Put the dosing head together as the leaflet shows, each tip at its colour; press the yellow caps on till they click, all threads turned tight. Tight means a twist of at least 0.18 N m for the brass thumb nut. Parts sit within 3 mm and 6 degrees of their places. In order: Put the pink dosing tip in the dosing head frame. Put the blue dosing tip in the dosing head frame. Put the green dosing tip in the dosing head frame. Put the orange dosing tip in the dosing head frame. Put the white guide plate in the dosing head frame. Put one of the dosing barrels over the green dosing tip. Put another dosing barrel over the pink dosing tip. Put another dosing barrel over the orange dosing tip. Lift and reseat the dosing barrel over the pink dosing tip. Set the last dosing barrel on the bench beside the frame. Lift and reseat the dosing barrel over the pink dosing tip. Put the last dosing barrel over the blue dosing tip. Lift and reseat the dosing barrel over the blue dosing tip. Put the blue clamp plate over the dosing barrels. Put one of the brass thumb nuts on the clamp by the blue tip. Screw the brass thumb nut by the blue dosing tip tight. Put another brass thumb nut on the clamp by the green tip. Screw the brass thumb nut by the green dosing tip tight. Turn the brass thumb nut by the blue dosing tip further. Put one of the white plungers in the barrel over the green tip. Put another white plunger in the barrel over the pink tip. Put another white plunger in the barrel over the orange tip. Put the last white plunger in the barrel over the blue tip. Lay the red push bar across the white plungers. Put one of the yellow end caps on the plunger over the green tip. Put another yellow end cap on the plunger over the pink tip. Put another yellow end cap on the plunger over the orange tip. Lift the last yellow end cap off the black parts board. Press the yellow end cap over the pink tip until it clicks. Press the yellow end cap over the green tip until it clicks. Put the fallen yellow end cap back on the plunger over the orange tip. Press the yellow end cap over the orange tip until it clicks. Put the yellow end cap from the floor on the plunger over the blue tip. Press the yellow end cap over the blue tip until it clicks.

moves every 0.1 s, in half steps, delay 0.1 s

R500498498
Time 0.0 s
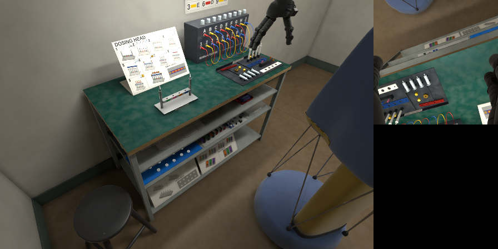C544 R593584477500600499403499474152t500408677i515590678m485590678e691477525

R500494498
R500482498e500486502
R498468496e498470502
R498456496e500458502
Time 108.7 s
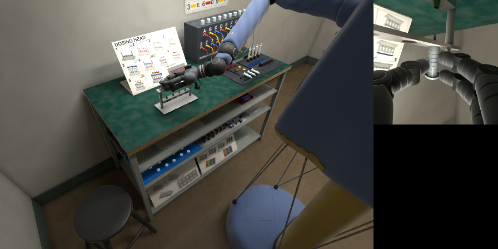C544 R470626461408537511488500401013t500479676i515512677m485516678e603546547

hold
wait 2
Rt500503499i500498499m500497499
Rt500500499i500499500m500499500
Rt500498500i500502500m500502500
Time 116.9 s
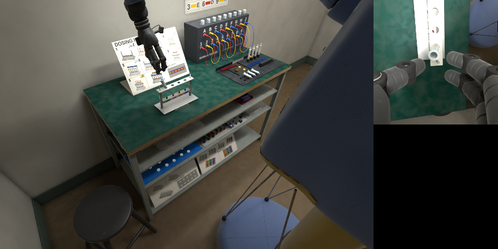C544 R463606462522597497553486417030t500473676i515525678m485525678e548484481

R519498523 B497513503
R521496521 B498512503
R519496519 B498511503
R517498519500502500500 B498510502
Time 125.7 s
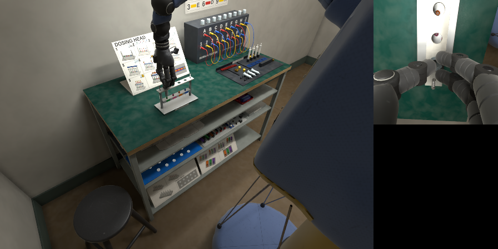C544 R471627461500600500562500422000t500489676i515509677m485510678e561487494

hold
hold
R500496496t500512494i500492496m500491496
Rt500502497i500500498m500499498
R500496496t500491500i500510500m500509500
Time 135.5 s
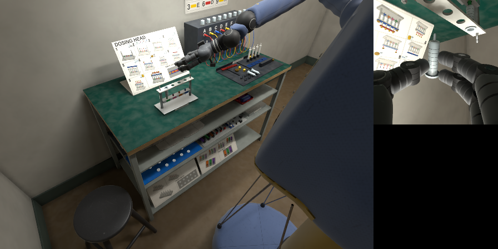C544 R484610475412546511487497401012t500479676i515512678m485515678e644538531

R447532451509496519500
R483542473505498512500m500492497e488582499
R505532490e508550498
R508516496
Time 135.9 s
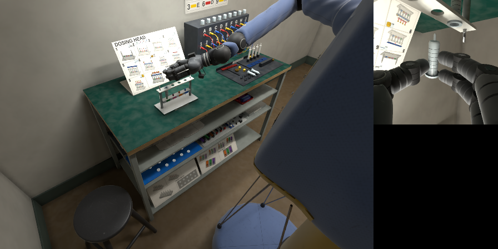C544 R475617467408537511489502401012t500479676i515512678m485515678e636552531

hold
hold
hold
hold
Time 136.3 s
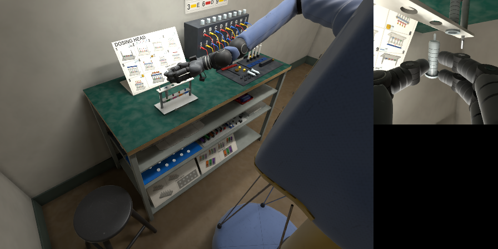C544 R476618467407536511489502401012t500479676i515512678m485515678e637553531

R500504500500500502500
R500510498500500504500
R504512498
R506514496
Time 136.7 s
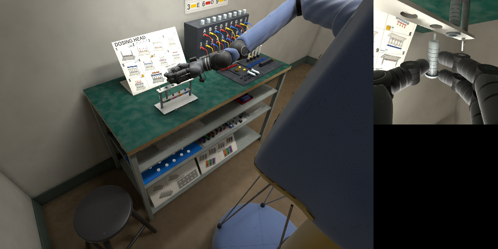C544 R476620467407534511489502401012t500479676i515512678m485515678e638557531

R506516496
R506516496
R506512496
R504508496
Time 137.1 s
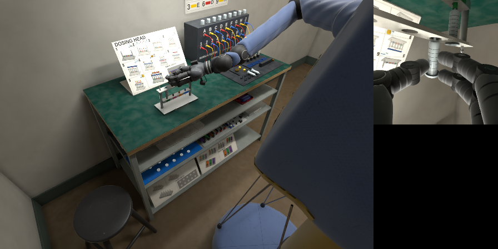C544 R478624467407534511489502401012t500479676i515512678m485515678e639560531

R502504496
hold
hold
R500498498
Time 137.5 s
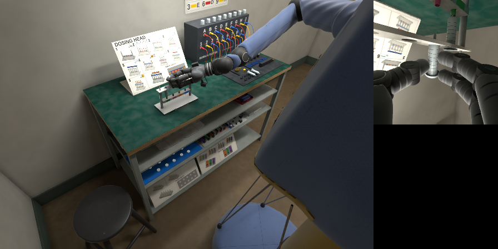C544 R478625467407534511489502401012t500479676i515512677m485515678e639561531

hold
hold
Rt500507498i500495499
Rt500503499i500498499m500497499
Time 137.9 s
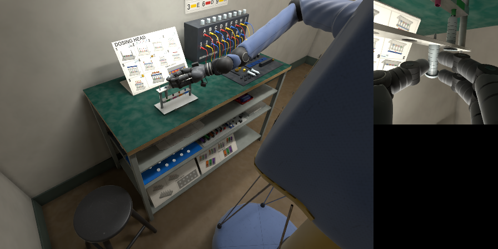C544 R478625467407534511489502401012t500479676i515512678m485515678e640561531

Rt500499500i500501500m500501500
Rt500498500i500502500m500502500
Rt500497500i500503500m500503500
Rt500496500i500504500m500504500
R500498496t500494500i500511500m500508500
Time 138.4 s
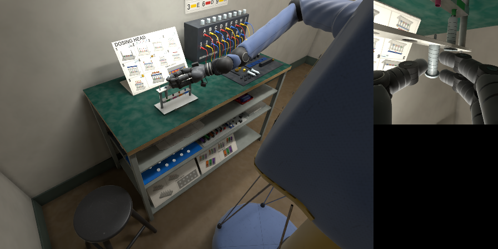C544 R478625467407534511489502401018t500475676i515515678m485518678e640561531

Rt500497500m500508500
Rt500499500i500508500
Rt500501500
hold
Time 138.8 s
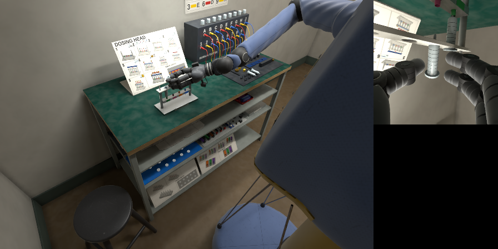C544 R478625467407534511489502401030t500472676i515525678m485525678e639561531

R514492495e516490501
R532486494
R534476494502498492500
R525472491505496480500
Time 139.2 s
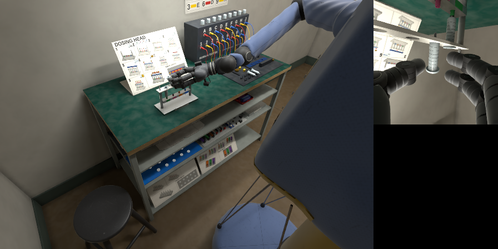C544 R484623467407536511490502401030t500473676i515525678m485526678e644557531

R510472495507494474500
R498474498510494470500e466406502
R494476500510494466500e450406497
R492476502510492464500e434392492
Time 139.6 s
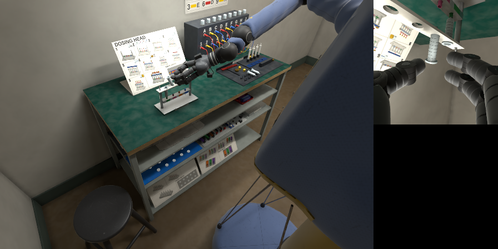C544 R485618466416553509496510401030t500473676i515525678m485526678e637538531

R490476503510492464500e425380484
R488476501508492462500
R488478501508492462500
R486478501508490462500
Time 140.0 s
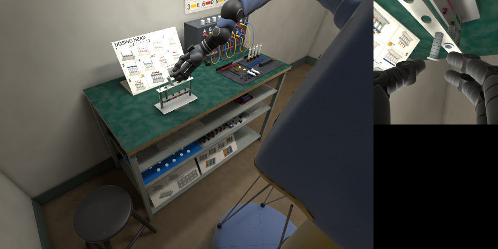C544 R483614467431572507506516401030t500473676i515525678m485526678e621515527

R486480501506490464500
R486480501506490464500
R484482499506488464500
R484484499504486464500
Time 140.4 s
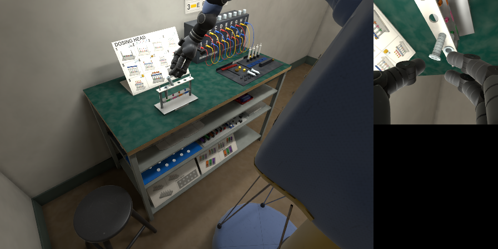C544 R480611467451587505519517403030t500473676i515525678m485526678e607500520

R482486499504486466500e430450462
R482486499504486466500
R482486499502486466500
R482486499500486466500
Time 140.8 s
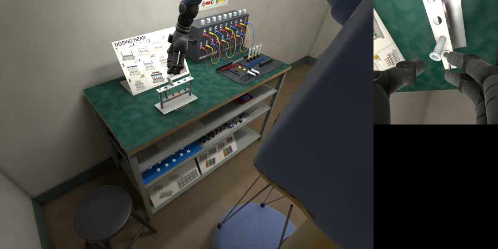C544 R477609468474597502534511407030t500473676i515525678m485526678e591490512

R480488501500486468500
R480488501500486468500
R480490499500486468500e411472437
R480492499498486468500e408468427
